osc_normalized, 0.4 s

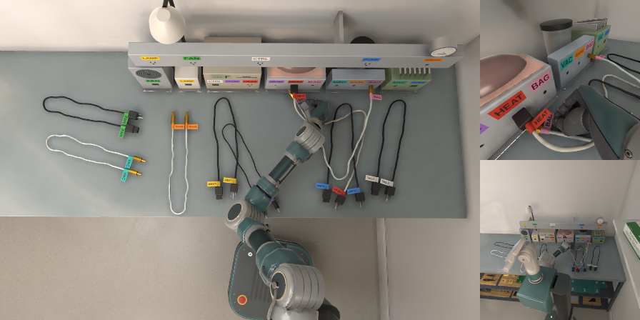R 52 -736 853, 43 -48 -76, -81 -57 -10, 0, tips 16 40 124, 18 51 125, 7 44 69, -10 40 60, -21 40 55. Base. Camera 224 -318 2125, 2 -13 -99, -98 -18 0

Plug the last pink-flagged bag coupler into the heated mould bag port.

[-0.002, 0.011, 0.020, -0.014, 0.005, 0.056, 0.99, -0.005, -0.026, 0.001, -0.006, 0.028, 0.004, 0.000, 0.000, 0.008, 0.001, 0.006, 0.008, -0.006, 0.004, 0.002, 0.000, 0.000, 0.000]
